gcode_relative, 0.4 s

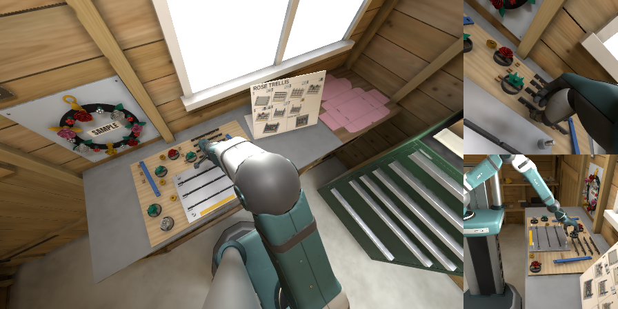R 17 618 874, -4 4 -100, 1 100 4, 16, tips 15 31 124, 24 62 125, 7 62 125. Base. Head 63 63. Camera -31 230 1585, 21 41 -89, 89 -45 0

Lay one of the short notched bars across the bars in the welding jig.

G91 G1 X17.5 Y78.7 Z-0.6 A-1.6 B-2.4 C1.3 S16.2
